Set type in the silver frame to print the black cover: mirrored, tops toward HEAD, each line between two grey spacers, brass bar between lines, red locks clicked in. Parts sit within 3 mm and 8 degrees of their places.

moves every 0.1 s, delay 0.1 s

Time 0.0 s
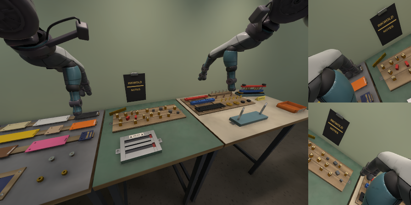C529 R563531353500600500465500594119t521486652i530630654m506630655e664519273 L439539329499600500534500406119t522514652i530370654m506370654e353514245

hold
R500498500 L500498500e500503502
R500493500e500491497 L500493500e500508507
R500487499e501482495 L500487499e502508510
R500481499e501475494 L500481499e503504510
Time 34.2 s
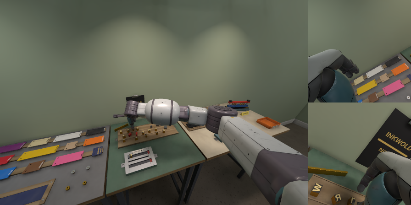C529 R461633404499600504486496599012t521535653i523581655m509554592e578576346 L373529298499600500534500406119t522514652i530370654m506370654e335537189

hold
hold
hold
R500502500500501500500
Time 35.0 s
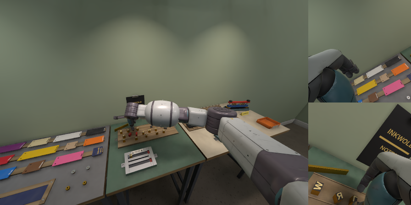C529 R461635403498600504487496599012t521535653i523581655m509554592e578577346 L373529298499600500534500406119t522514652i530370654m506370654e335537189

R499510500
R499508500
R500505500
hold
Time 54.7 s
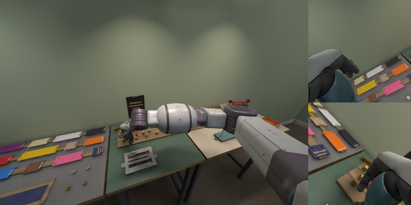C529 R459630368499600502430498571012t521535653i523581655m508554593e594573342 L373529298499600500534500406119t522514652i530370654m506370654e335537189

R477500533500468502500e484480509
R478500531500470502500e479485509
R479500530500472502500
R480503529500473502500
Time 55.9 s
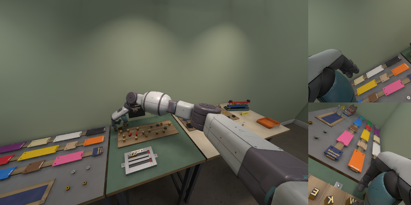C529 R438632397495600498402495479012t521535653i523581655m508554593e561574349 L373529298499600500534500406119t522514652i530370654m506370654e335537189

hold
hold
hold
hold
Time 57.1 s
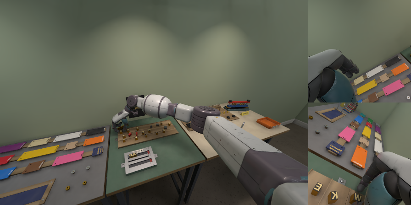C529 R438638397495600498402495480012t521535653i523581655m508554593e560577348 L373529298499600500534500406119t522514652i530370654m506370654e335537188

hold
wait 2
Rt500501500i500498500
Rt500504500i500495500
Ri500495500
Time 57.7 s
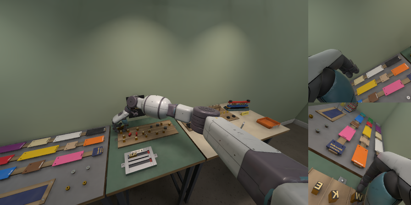C529 R438639397495600499402495480012t521535653i523581655m508554593e560577348 L373529298499600500534500406119t522514652i530370654m506370654e335537189

Rt500504500i500495500
Rt500504500i501495500
Ri501495500
Rt500499500i500499500
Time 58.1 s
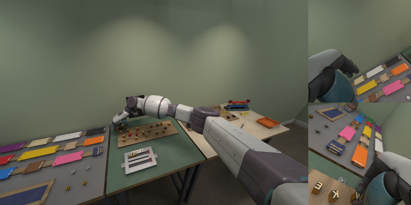C529 R438639397495600499402495480005t522539653i524575655m508554593e560577348 L373529298499600500534500406119t522514652i530370654m506370654e335537189

Rt500502499i500496499m500500498
R500500500t500503499m500500496
R500496500t501505499i501496499
R500490500m500500496
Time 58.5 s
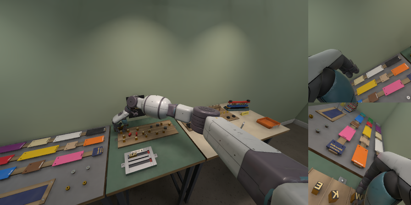C529 R438639397495600499402495480004t521539653i524573655m508554591e560577348 L373529298499600500534500406119t522514652i530370654m506370654e335537189

R501482499500501499500m500500496
R503478497500503499500t500504499e509485503
R508480491500509499500e523483502
R514486483500516499500
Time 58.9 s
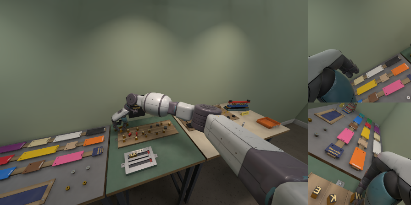C529 R439633396496600499402496482004t522540653i524574655m508555586e562574349 L373529298499600500534500406119t522514652i530370654m506370654e335537188

R520493477500523498500
R524497473500527498500
R525500470500529498500e543499491
R525500469500529498500e537516488
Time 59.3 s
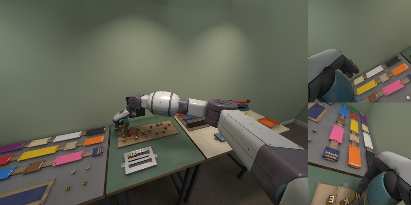C529 R446629388499600500401499512004t522540653i524574655m508554586e578567348 L373529298499600500534500406119t522514652i530370654m506370654e335537188

R525500469499530498500e530529485
R528500468499534498500e525529485
R530499466499537497500
R532500464498538497500
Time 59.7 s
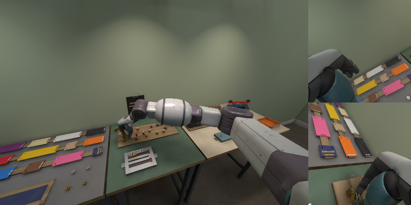C529 R457629374501600499416502554004t522540653i524574655m508554586e592576342 L373529298499600500534500406119t522514652i530370654m506370654e335537188

R532500464498538497500
R531504465498537497500
R528505469498534497500e497509498
R522506476498526497500e495500502
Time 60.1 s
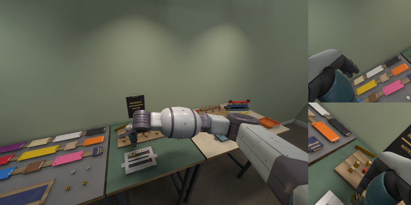C529 R471630359502600495455505589004t521540653i524574655m508554586e597582338 L373529298499600500534500406119t522514652i530370654m506370654e335537189

R515506483498518497500e494498503
R508505491498510497500
R503503497
hold
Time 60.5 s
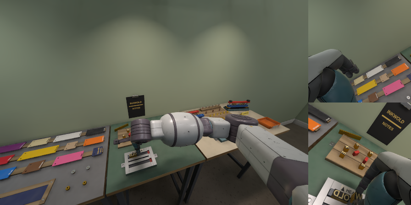C529 R477632351501600492483508598004t521540653i524574655m508554586e597583338 L373529298499600500534500406119t522514652i530370654m506370654e335537189

hold
hold
R500505500499501500500
R500510501499502500500
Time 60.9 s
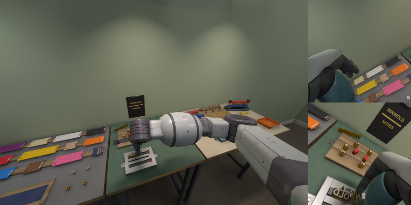C529 R478632351503600492483509598004t521540653i524574655m508554586e596583339 L373529298499600500534500406119t522514652i530370654m506370654e335537188

R500511501499502500500
R499508501
R499505501t501504500i500496499
R500504501
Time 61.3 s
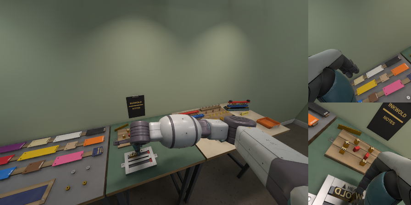C529 R478636351502599490485510598004t521540653i524574655m508554586e596585338 L373529298499600500534500406119t522514652i530370654m506370654e335537188

R500503501
R500503501501500501500
R500502500504500502500
R501503498507500502500
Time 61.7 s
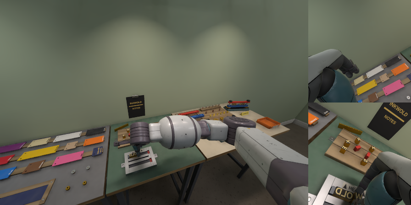C529 R477638351502600491485509598004t522540654i524574655m508554586e596586338 L373529298499600500534500406119t522514652i530370654m506370654e335537188

R501504496509500503500
R501504495509500503500e504503497
hold
R499501499
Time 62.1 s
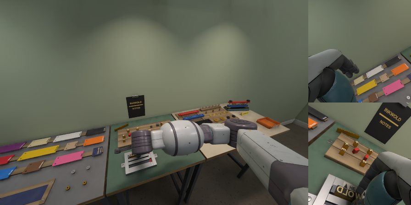C529 R478639351498600502485498599004t522540654i524573655m508554586e597587336 L373529298499600500534500406119t522514652i530370654m506370654e335537189

hold
hold
hold
R499502500t501503499i500497499
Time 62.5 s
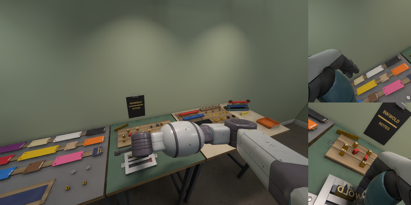C529 R477639350498600503485496599003t521540654i524574655m508554586e597587336 L373529298499600500534500406119t522514652i530370654m506370654e335537189

Rt500501500i500499500
Rt500499500i500501500
hold
Rt501498500i500501500
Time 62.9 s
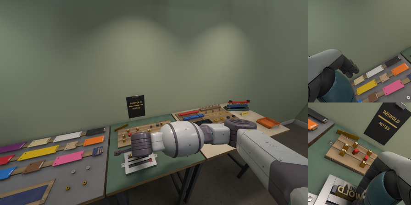C529 R477639350498600503485496599004t520540654i524575656m508554586e597587337 L373529298499600500534500406119t522514652i530370654m506370654e335537189

Rt501498500
Rt501495500i500503499
Rt501491500i499508499m500500502
Ri499506499m500499504
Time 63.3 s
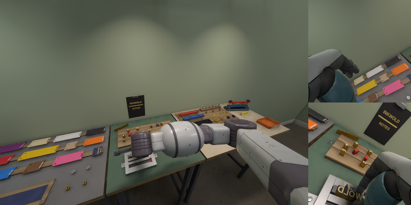C529 R477639350498600503485496599005t521539653i524576655m508554586e597587336 L373529298499600500534500406119t522514652i530370654m506370654e335537189

Rt501492500m500499504
R500499500t500499500m500500503
R500495500t500503500m500501504
R500490500t500506500i500498500m500501501
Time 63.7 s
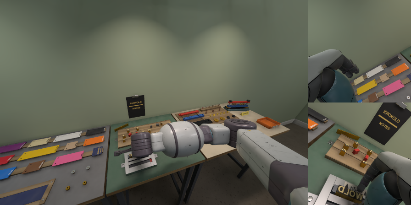C529 R477639350498600503485496599016t521531653i523582654m509554590e597588336 L373529298499600500534500406119t522514652i530370654m506370654e335537188

R500484501500499500500m500500498
R498479502500496500500t500501500i500501500m500500501
R494481507500488500500i500501500
R489487513500478500500e513481501
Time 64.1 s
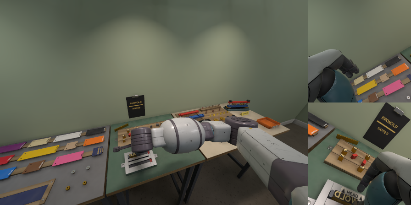C529 R476632351498600504481496598011t522536653i523581654m509554591e597585337 L373529298499600500534500406119t522514652i530370654m506370654e335537189

R483494520500466500500e518478500
R478499524500458500500i500499500e518479499
R479500525500457501500e512481500
R480499524499460501500
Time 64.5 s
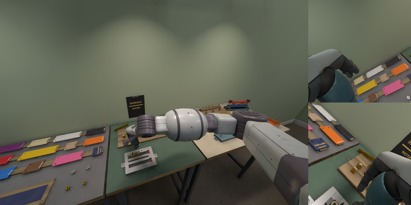C529 R469630359498600503436497577012t521535653i523581654m509554593e603577338 L373529298499600500534500406119t522514652i530370654m506370654e335537189

R482501522499463501500
R482500520499466502500e491480508
R484501519499469502500e485482510
R484499519500470502500
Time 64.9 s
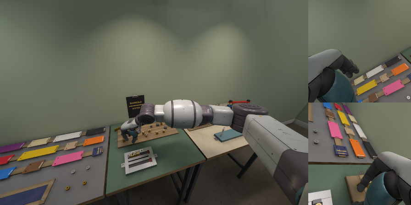C529 R462629368497600501406497535012t521535653i523581654m509554593e601569340 L373529298499600500534500406119t522514652i530370654m506370654e335537189

R484501518499469501500
R484500519499470501500
R483501519500470500500e462521507
R481503520500466500500e449537504
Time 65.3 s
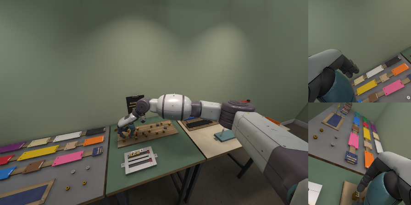C529 R455629375496600499400496492012t521535653i523581654m509554593e591568344 L373529298499600500534500406119t522514652i530370654m506370654e335537189

R479504521500461500500e434537504
R481506519500464500500
R485506515500473500500
R491504510501484499500
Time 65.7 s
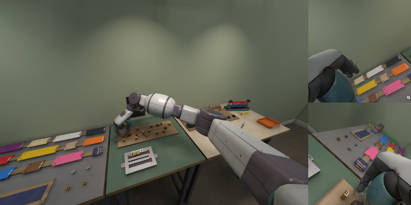C529 R448631383495600496417494445012t521535653i523581654m509554593e568580346 L373529298499600500534500406119t522514652i530370654m506370654e335537188

R497502504501493499500
R500501501
hold
hold
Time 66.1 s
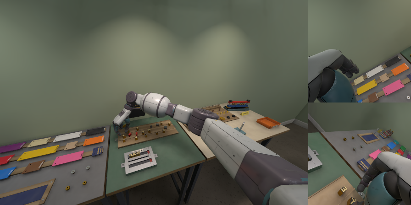C529 R446632385496600496423495437012t521535653i523581654m509554593e558580347 L373529298499600500534500406119t522514652i530370654m506370654e335537189

hold
hold
R501502500
R501506500
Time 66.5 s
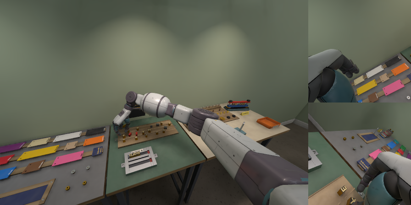C529 R446632385496600497422495437012t521535653i523581654m509554593e558580347 L373529298499600500534500406119t522514652i530370654m506370654e335537189

R501510500
R500512500
R500511500500500499500
R500510500
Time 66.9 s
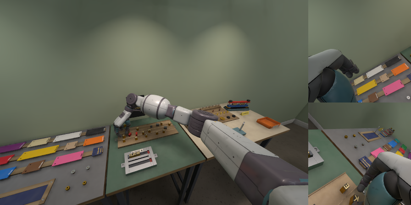C529 R446636385497600496422495437012t521535653i523581654m509554593e558582347 L373529298499600500534500406119t522514652i530370654m506370654e335537189

R500507500
R500506500
hold
hold
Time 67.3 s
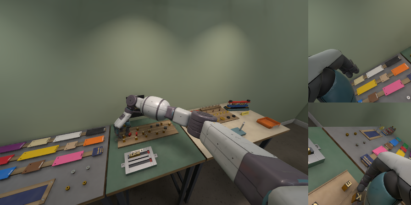C529 R446639385497600497422496437012t521535653i523581654m509554593e557583346 L373529298499600500534500406119t522514652i530370654m506370654e335537189

hold
Rt500501500
Rt500505500i500497500
hold
Rt500504500i500497500
Rt500504500i501496500
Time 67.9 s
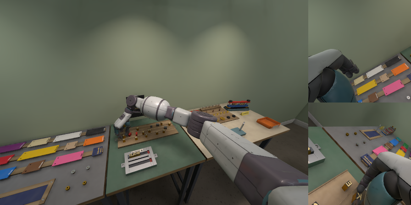C529 R446639385497600497422496437007t522539653i523578655m509554593e557583346 L373529298499600500534500406119t522514652i530370654m506370654e335537189

Rt500504500
Ri500496500
Rt500501499i500499499m500500499
R500499500m500500498
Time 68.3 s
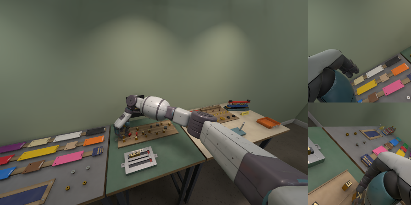C529 R446639385497600497422496437003t522542654i524576655m509554593e557583346 L373529298499600500534500406119t522514652i530370654m506370654e335537189

R500496500m500500497
R501490500t500503500i500498500m500500497
R501483499500501500500m500500497e505490503
R502478498500504500500e511488503
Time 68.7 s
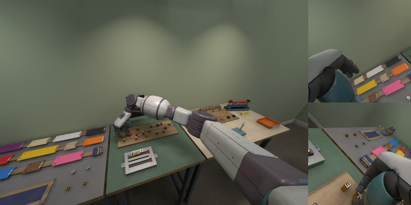C529 R446638385497600497422496437004t522541653i524576654m509554590e558583346 L373529298499600500534500406119t522514652i530370654m506370654e335537188

R507480493501512500500
R514487488501521499500
R520494483501530498500t500502499
R523497480501536498500e561495490
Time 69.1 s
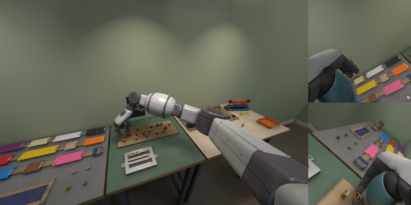C529 R450629382498600498410498455003t522542653i524576655m509554588e568579347 L373529298499600500534500406119t522514652i530370654m506370654e335537188

R523500478501538499500e558491489
R521499478501537499500e549494488
R520500478500536499500e540500487
R520500480500535499500e532502488
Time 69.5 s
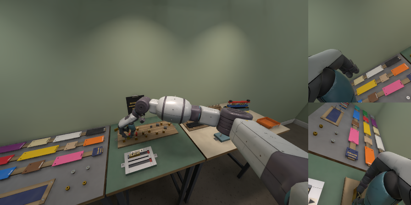C529 R458629374501600500400501501003t522542653i524576655m509554588e590577342 L373529298499600500534500406119t522514652i530370654m506370654e335537189

R521500481500535499500
R521501481499536498500
R522500479499539498500
R524500478498541497500
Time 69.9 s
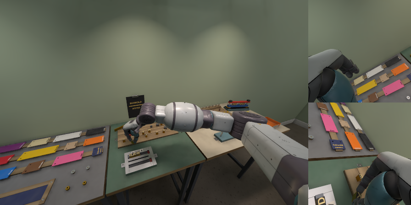C529 R467629366503600498414503550003t522542653i524576655m509554588e602578337 L373529298499600500534500406119t522514652i530370654m506370654e335537188

R525502477498543497500e499509497
R525504478498543497500e493510499
R521506481499537498500e490512500
R516506486499527498500e490511501
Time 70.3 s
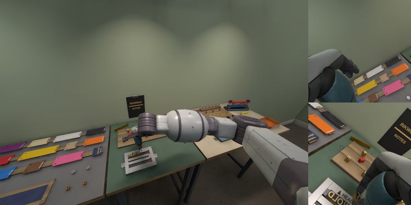C529 R478631355502600493464507593003t522542653i524576655m509554588e603583336 L373529298499600500534500406119t522514652i530370654m506370654e335537189

R509505492499516498500
R504503497499507498500
hold
R500501500
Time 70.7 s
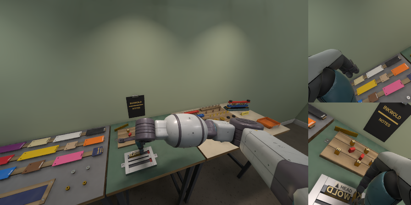C529 R482632352501600492484508598003t522542653i524576655m509554588e601586335 L373529298499600500534500406119t522514652i530370654m506370654e335537188

hold
hold
R500504499499500500500
R499508499498500500500
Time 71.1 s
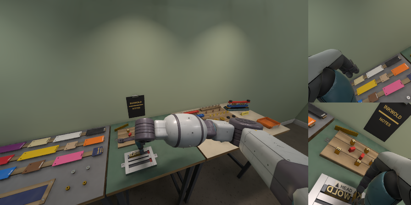C529 R482633352502600491484509598003t522542653i524576655m509554588e601586335 L373529298499600500534500406119t522514652i530370654m506370654e335537189

R500510499
R500508500
R500506500
R499504501
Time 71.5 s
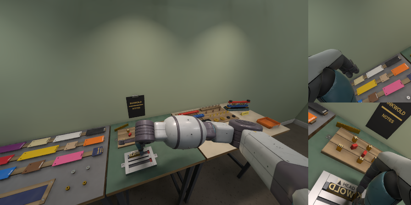C529 R482636351502599489484511598003t522542653i524576655m509554588e601588335 L373529298499600500534500406119t522514652i530370654m506370654e335537188

R499503502
R500502502501500501500
R500503500504500502500
R501503497507500503500
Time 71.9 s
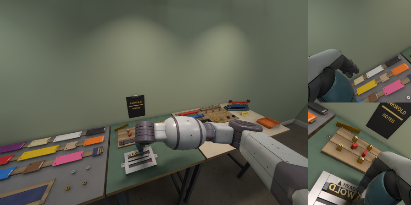C529 R482637352501600491484509598003t522542653i524576655m509554588e601588334 L373529298499600500534500406119t522514652i530370654m506370654e335537188

R501504496509500503500
R502504496508500502500
R500503497505500501500
R499501499502500501500
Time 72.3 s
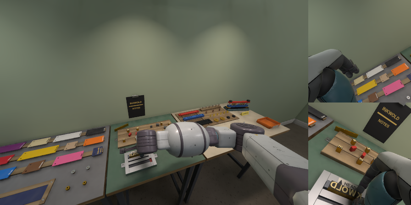C529 R482639351498600501483499599003t522542653i524576655m509554588e603591333 L373529298499600500534500406119t522514652i530370654m506370654e335537189

R499501499
R499501499
hold
hold
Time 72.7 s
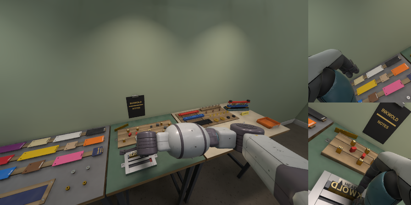C529 R481639351497600503483497599003t521542653i524576655m509554588e603591332 L373529298499600500534500406119t522514652i530370654m506370654e335537189

hold
Rt501500500i500499500
Rt500499500i500499500
Ri500501500
hold
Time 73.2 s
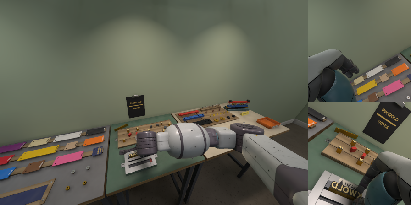C529 R481639351497600503483497599003t521542653i523577655m509554588e603591332 L373529298499600500534500406119t522514652i530370654m506370654e335537189

Rt500498500i500501500
Rt500497500i500501500
Rt500495500i499504499
Rt500494501i499503500
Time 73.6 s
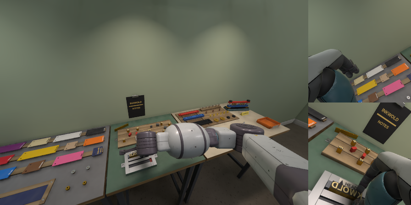C529 R481639351497600503483497599005t521541652i523578655m509554588e603591332 L373529298499600500534500406119t522514652i530370654m506370654e335537189

Ri500502500
Rm500500501
R500498500m500500502
R500494500t501500500e499494503
R500487501m500500502
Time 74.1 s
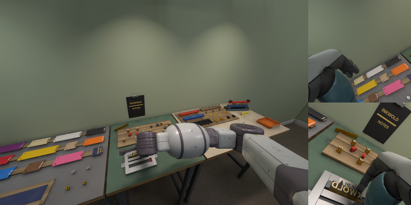C529 R481639351497600503483497599011t520536653i523581655m509554589e603591332 L373529298499600500534500406119t522514652i530370654m506370654e335537189

R499480503m500500502
R498479509500499500500m500500502
R495483519500497500500t500499500m500500502
R492490532500496499500e498488506
